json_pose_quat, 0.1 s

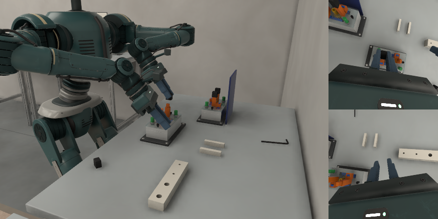R 509 -134 116, 58 27 -77, 42 -91 0, 23. L 416 51 144, 59 10 -80, 15 -99 -1, 16. Base. Camera 869 -778 438, -46 81 -35, 87 50 1
{"right": {"position": [0.509, -0.134, 0.116], "rotation": [0.072, -0.918, -0.204, -0.333], "gripper": 0.023}, "left": {"position": [0.416, 0.051, 0.144], "rotation": [0.027, -0.946, -0.071, -0.314], "gripper": 0.016}, "base": [0.000, 0.000, 0.000]}

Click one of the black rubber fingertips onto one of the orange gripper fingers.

{"left": {"position": [0.416, 0.044, 0.137], "rotation": [0.022, -0.947, -0.062, -0.313], "gripper": 0.000}}
